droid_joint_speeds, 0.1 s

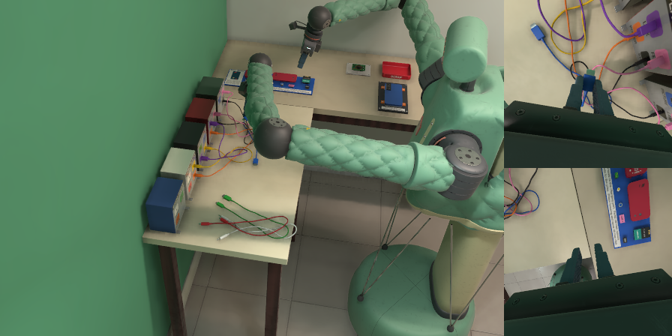R joints 128 81 -116 131 -90 85 -129, 590 -423 201, 26 0 -97, -2 -100 0, 23. L joints 100 8 -100 91 -92 91 -48, 760 -162 111, 16 20 -97, 77 -64 0, 17. Torso joints 548. Base. Camera 493 1458 1366, 11 -72 -68, -99 -16 1

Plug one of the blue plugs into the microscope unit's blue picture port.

[0.00, 0.00, 0.00, 0.00, 0.00, 0.00, 0.00, 0.79, -0.08, -0.25, 0.03, -0.37, -0.15, -0.28, -1.57, 1.00, 0.000, 0.000, 0.000, 0.00]
